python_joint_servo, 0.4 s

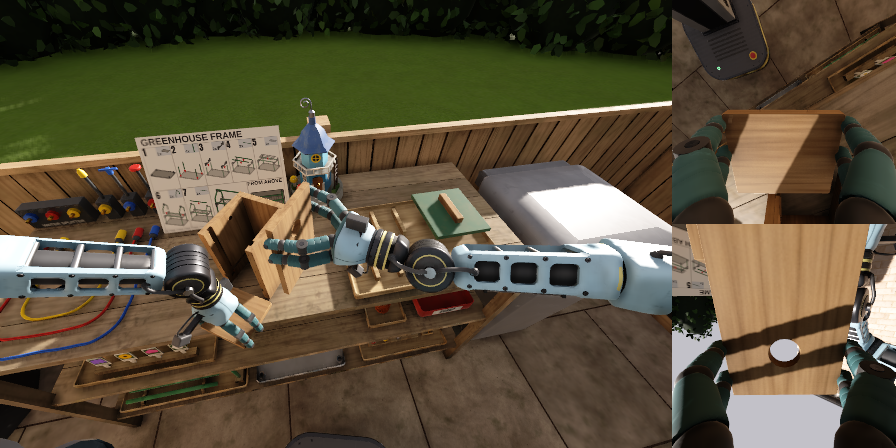R joints 84 43 -104 123 -66 -17 52, 426 96 333, 31 95 0, -95 31 0, 112, tips 19 -65 130, 19 67 130, -19 67 130, -19 -65 130. L joints 109 63 -143 125 -105 55 134, 350 264 65, 0 -1 -100, 32 95 -1, 112, tips 19 65 131, 19 -67 130, -19 -66 130, -19 66 131. Torso joints 811. Base. Head 4 47. Camera 134 7 650, 68 5 -73, 7 -100 0
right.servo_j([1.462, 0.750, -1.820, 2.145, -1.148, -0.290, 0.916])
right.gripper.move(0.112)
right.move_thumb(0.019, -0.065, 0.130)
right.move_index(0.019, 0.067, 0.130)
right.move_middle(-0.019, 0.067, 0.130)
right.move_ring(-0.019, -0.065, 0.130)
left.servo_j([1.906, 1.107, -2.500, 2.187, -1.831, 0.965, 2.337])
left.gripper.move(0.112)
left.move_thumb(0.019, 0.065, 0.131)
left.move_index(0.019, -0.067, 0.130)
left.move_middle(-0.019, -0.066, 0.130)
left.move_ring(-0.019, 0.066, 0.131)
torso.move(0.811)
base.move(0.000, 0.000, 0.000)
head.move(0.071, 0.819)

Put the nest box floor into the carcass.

right.servo_j([1.428, 0.622, -1.858, 2.058, -1.133, -0.355, 0.877])
right.gripper.move(0.101)
right.move_thumb(0.019, -0.036, 0.135)
right.move_index(0.019, 0.021, 0.135)
right.move_middle(-0.019, 0.021, 0.135)
right.move_ring(-0.019, -0.023, 0.134)
left.servo_j([1.753, 1.191, -2.348, 2.029, -1.804, 0.990, 2.131])
left.gripper.move(0.101)
left.move_thumb(0.019, 0.038, 0.136)
left.move_index(0.019, -0.021, 0.135)
left.move_middle(-0.019, -0.020, 0.134)
left.move_ring(-0.019, 0.025, 0.135)
torso.move(0.812)
